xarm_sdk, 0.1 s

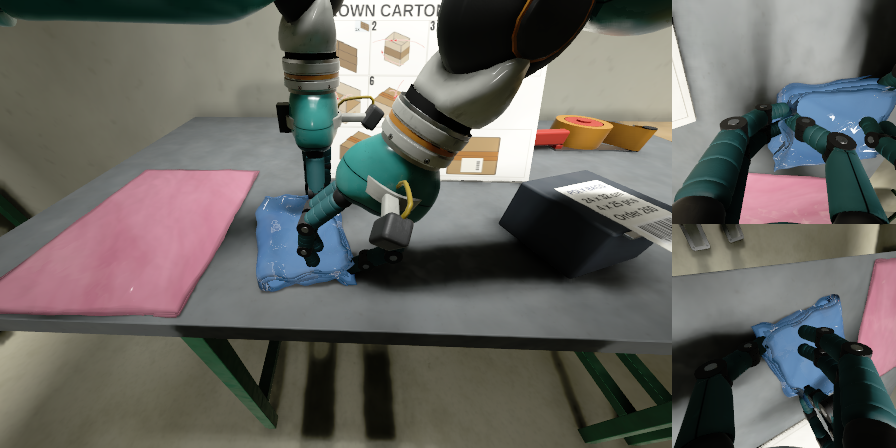R 378 -33 26, 11 39 -91, 22 89 41, 30, tips 0 -24 145, 12 24 147, -12 23 147. L 489 -20 33, 0 1 -100, -100 8 0, 0, tips 0 9 145, 12 -3 146, -12 -4 146. Base. Head -7 40. Camera 191 -10 235, 76 -9 -65, -12 -99 0
right.set_servo_cartesian([377.6, -33.3, 26.1, 155.9, 0.3, 165.8])
right.set_gripper_position(204)
right.move_thumb(0.0, -24.1, 145.4)
right.move_index(11.5, 23.5, 147.1)
right.move_middle(-11.5, 23.0, 146.8)
left.set_servo_cartesian([488.7, -20.1, 32.7, 179.9, 0.4, -94.5])
left.set_gripper_position(0)
left.move_thumb(0.0, 9.4, 145.2)
left.move_index(11.5, -2.7, 145.9)
left.move_middle(-11.5, -4.1, 146.4)
base.move(0.0, 0.0, 0.0)
head.move(-7.1, 40.4)

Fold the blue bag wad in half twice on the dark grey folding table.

right.set_servo_cartesian([376.4, -34.8, 21.2, 156.0, 0.0, 165.7])
right.set_gripper_position(275)
right.move_thumb(0.0, -34.7, 147.5)
right.move_index(11.5, 23.4, 147.2)
right.move_middle(-11.5, 23.2, 147.0)
left.set_servo_cartesian([489.6, -20.3, 36.9, 179.9, 0.4, -94.5])
left.set_gripper_position(3)
left.move_thumb(0.0, -16.7, 129.3)
left.move_index(11.5, 16.3, 134.9)
left.move_middle(-11.5, 16.1, 135.1)
base.move(0.0, -0.1, 0.0)
head.move(-7.0, 40.3)
